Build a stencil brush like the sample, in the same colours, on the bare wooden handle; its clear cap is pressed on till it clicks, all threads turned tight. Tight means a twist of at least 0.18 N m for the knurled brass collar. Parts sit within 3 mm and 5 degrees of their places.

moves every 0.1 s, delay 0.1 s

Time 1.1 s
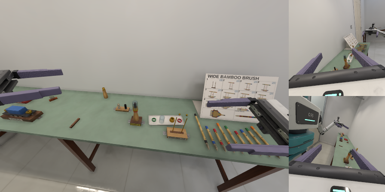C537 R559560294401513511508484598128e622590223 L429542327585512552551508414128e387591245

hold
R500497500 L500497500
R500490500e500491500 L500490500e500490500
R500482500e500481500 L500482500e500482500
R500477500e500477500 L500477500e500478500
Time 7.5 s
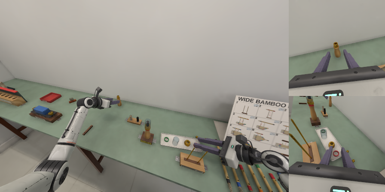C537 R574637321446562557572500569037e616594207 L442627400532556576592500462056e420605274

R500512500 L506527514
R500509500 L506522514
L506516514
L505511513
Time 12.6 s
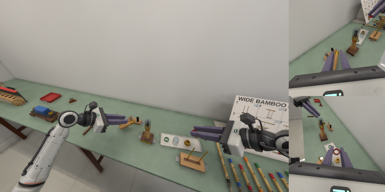C537 R558605318445562556571500571028e621587214 L475614339571556543551501414024e408611246

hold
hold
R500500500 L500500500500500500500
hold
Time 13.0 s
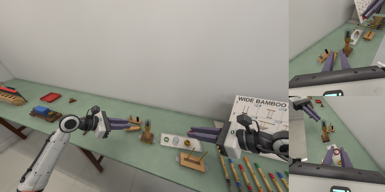C537 R554604316444562555571500571028e621588215 L479614334573556540548500412024e408611244

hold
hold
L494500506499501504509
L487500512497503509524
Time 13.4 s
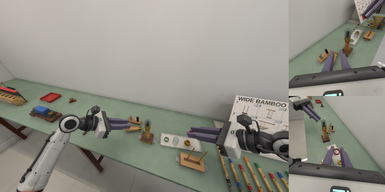C537 R554604316444562555570500571028e621588215 L479614334572556540548500413024e408611244

L481500517496504513500
L478500519495505516538
L480500519495505518500
L483500518495505518500
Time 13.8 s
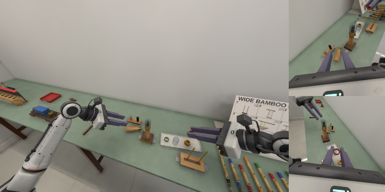C537 R554604316444562555571500571028e621588215 L471614340563570533543503410051e403605259

L487500514495505517500
L492501510495505517500
L495502508495505517500
L497502507495505517500
